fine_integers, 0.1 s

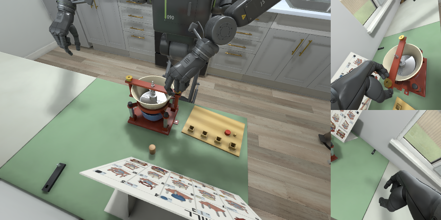R 413 -374 231, 0 0 -100, 100 -1 0, 16, tips 15 25 124, 15 69 125, 7 44 74, -10 40 66, -21 39 60. L 466 114 203, 0 0 -100, -70 71 0, 34, tips 15 -22 124, 24 -71 125, 7 -72 125, -10 -40 66, -22 -39 60. Base. Camera 866 191 562, -62 -19 -76, -32 95 3
41309,-37366,23079,-22329,-22097,-58,1597,1539,2513,12435,1530,6867,12548,652,4352,7400,-999,3986,6592,-2119,3871,5985,46560,11428,20260,-11949,29002,49,3426,1527,-2198,12423,2366,-7084,12528,668,-7165,12544,-953,-4032,6569,-2161,-3896,5989,0,0,0

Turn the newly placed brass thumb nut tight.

41296,-37428,23064,-22333,-22101,-70,1609,1525,2526,12434,1570,6850,12530,646,4371,7352,-1004,3985,6578,-2091,3864,5990,46475,11376,20285,-14900,27660,49,3407,1540,-2141,12426,2452,-7117,12526,672,-7171,12541,-953,-4033,6550,-2147,-3898,6000,-4,-2,0
